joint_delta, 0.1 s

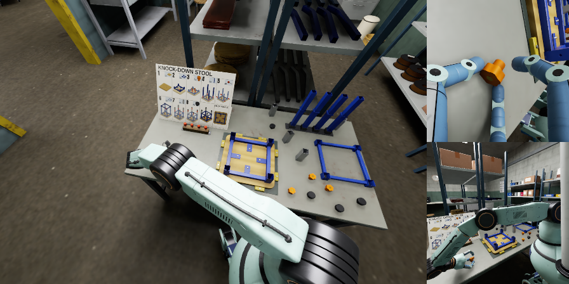R joints -44 80 50 -44 93 -149, 433 248 24, 5 -85 -53, -85 -31 43, 40, tips 0 -28 146, 24 14 146, -25 15 146. Torso joints 267. Base. Camera 42 195 783, 54 -12 -84, -21 -98 0

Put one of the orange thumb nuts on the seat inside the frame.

R500500500500500499478t500511500i490494500m510494500 B500500500
